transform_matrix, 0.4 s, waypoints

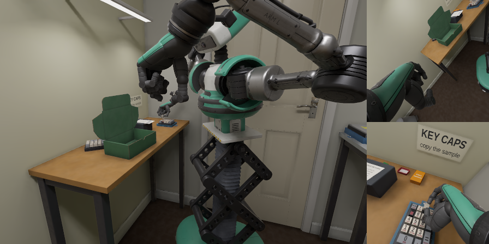R 252 -582 55, 23 33 -91, 83 -56 1, 3, tips 18 33 106, 18 59 108, 7 44 66, -10 41 58, -21 40 53. L 329 438 326, 1 0 -100, -65 76 -1, 16, tips 17 -25 107, 17 -69 108, 7 -43 74, -10 -40 66, -21 -39 60. Base. Camera 372 829 392, -19 -95 -26, -98 20 0
right matrix: 0.509 0.829 0.233 0.252 0.759 -0.560 0.332 -0.582 0.405 0.008 -0.914 0.055; gripper: 0.003; thumb: 0.018 0.033 0.106; index: 0.018 0.059 0.108; middle: 0.007 0.044 0.066; ring: -0.010 0.041 0.058; little: -0.021 0.040 0.053
left matrix: -0.761 -0.648 0.011 0.329 -0.648 0.761 0.002 0.438 -0.010 -0.006 -1.000 0.326; gripper: 0.016; thumb: 0.017 -0.025 0.107; index: 0.017 -0.069 0.108; middle: 0.007 -0.043 0.074; ring: -0.010 -0.040 0.066; little: -0.021 -0.039 0.060
base: 0.000 0.000 0.000

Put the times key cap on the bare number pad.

right matrix: 0.484 0.873 0.066 0.268 0.867 -0.488 0.103 -0.609 0.122 0.007 -0.993 0.062; gripper: 0.000; thumb: 0.018 0.037 0.104; index: 0.019 0.053 0.105; middle: 0.007 0.045 0.063; little: -0.021 0.040 0.052
left matrix: -0.767 -0.642 0.014 0.329 -0.642 0.767 0.002 0.438 -0.012 -0.008 -1.000 0.326; index: 0.016 -0.070 0.107; ring: -0.010 -0.039 0.065; little: -0.022 -0.040 0.059
base: 0.000 0.000 0.001
